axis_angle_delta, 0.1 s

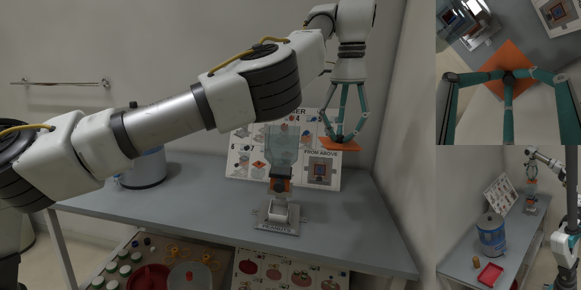R 656 -569 252, 0 0 -100, 64 -77 0, 16, tips 0 -13 198, 12 7 198, -13 8 199. Base. Camera -64 -648 480, 79 51 -35, 54 -84 -3

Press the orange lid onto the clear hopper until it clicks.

position: -1.5 2.2 5.8; rotation: 0.01 0.01 -1.00 6.0; gripper: 0.1; thumb: 0.0 1.7 -0.6; index: -2.3 -1.4 -1.0; middle: 2.5 -1.5 -1.1
base: 0.0 0.0 0.0
